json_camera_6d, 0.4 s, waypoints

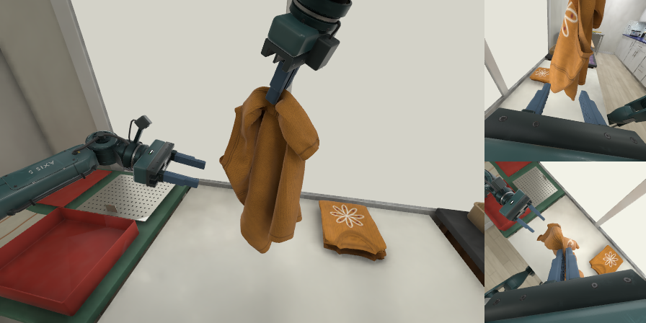R 58 -117 367, -26 54 80, 66 -51 56, 5. L -105 27 491, 96 27 10, -9 59 -80, 56. Base. Head 12 30. Camera 1366, 0 -87 -50
{"right": {"position": [0.058, -0.117, 0.367], "rotation": [-0.708, -0.669, 0.226, 0.657, -0.507, 0.558], "gripper": 0.005}, "left": {"position": [-0.105, 0.027, 0.491], "rotation": [0.275, -0.760, -0.588, -0.085, 0.590, -0.803], "gripper": 0.056}, "base": [0.000, 0.000, 0.000], "head": [0.209, 0.523]}

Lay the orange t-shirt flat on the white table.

{"right": {"position": [0.057, -0.115, 0.359], "rotation": [-0.507, -0.764, 0.400, 0.839, -0.332, 0.430], "gripper": 0.000}, "left": {"position": [-0.099, 0.032, 0.491], "rotation": [0.239, -0.764, -0.600, -0.054, 0.606, -0.793], "gripper": 0.053}, "base": [0.000, 0.000, 0.000], "head": [0.208, 0.524]}
